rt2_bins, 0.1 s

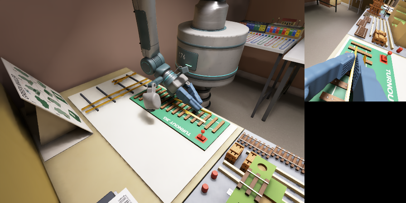R 338 265 732, -26 84 -48, 95 31 1, 3. Base. Camera 744 575 1126, -43 -67 -60, -83 56 -2

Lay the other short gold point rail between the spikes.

0 128 128 125 128 128 128 255 128 128 128
